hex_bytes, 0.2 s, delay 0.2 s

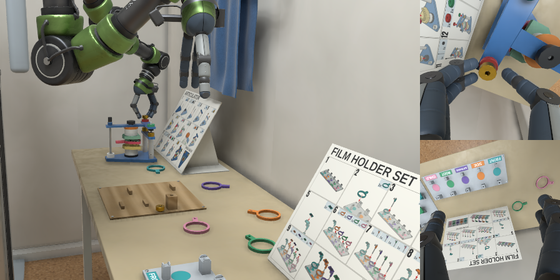R -22 79 816, -1 100 0, -21 -1 98, 126, tips 0 -75 146, 12 74 147, -12 74 147. L -263 311 1862, 1 100 3, -76 3 -65, 33, tips 0 25 145, 12 -24 146, -12 -24 146. Base. Camera 481, 1 22 98, 100 -3 0

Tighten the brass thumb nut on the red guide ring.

8008008008008008000008008008008008008008008008008197F480780A7D32DFBDB800800800800800800800800800800800800
